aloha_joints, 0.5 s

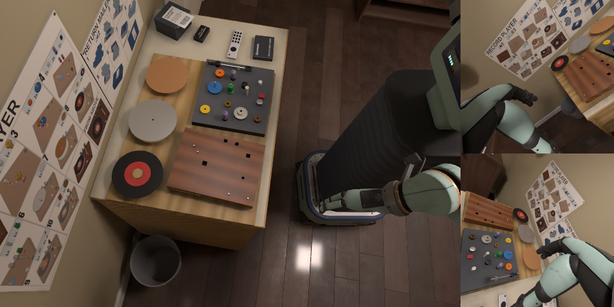R joints 50 61 -11 91 111 -109 31, 522 -332 424, 0 0 -100, 86 51 0, 81, tips 13 -10 103, 20 89 104, 6 90 105. L joints 65 102 -53 121 103 -72 64, 429 359 415, 0 0 -100, -100 0 0, 81, tips 13 10 103, 18 -89 104, 3 -90 105. Torso joints 372. Base. Camera 712 520 1095, -4 -39 -92, -100 1 4
[1.132, 1.787, -0.929, 2.119, 1.793, -1.258, 1.114, 1.00, 0.013, 0.010, 0.103, 0.018, -0.089, 0.104, 0.003, -0.090, 0.105, 0.878, 1.063, -0.193, 1.593, 1.933, -1.895, 0.537, 1.00, 0.013, -0.010, 0.103, 0.020, 0.089, 0.104, 0.006, 0.090, 0.105, 0.372, 0.000, 0.000, 0.000]

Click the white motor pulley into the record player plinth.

[1.135, 1.789, -0.926, 2.128, 1.794, -1.262, 1.123, 1.00, 0.013, 0.010, 0.103, 0.018, -0.089, 0.104, 0.003, -0.090, 0.105, 0.871, 1.068, -0.187, 1.597, 1.937, -1.894, 0.536, 1.00, 0.013, -0.010, 0.103, 0.020, 0.089, 0.104, 0.006, 0.090, 0.105, 0.372, 0.076, 0.121, -0.101]
